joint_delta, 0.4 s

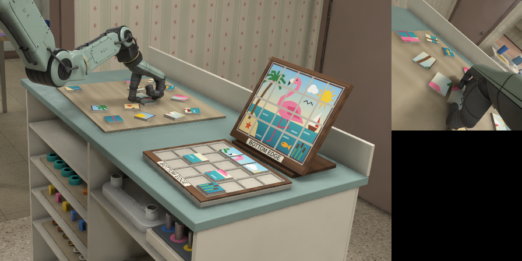R joints -59 30 69 -19 -68 32, 481 572 12, 0 0 -100, 88 48 0, 27, tips 22 24 129, 22 87 130, 8 53 87, -14 49 78. Torso joints 697. Base. Camera 377 -1286 611, 14 93 -35, 99 -12 7

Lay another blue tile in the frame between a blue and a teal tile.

R503495537505476482485t501505499i501493498m500500496r500501495 B500500500
